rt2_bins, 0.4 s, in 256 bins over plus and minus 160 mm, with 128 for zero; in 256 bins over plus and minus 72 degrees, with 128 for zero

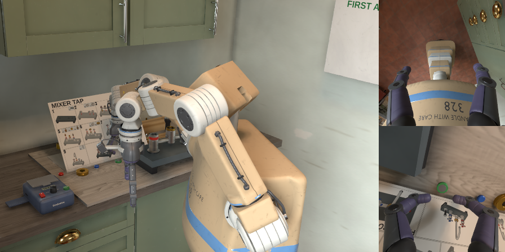R 259 -740 57, 0 -1 -100, 74 68 -1, 39, tips 0 -28 130, 0 28 130. L 283 -31 273, 0 0 -100, 0 -100 0, 126, tips 0 75 146, 0 -74 147. Base. Camera 399 1025 864, -23 -91 -35, -97 23 6

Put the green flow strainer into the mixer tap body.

0 128 128 126 128 128 128 176 128 128 128 128 128 128 128 128 128 128 128 128 0 128 128 128 128 128 128 128 128 128
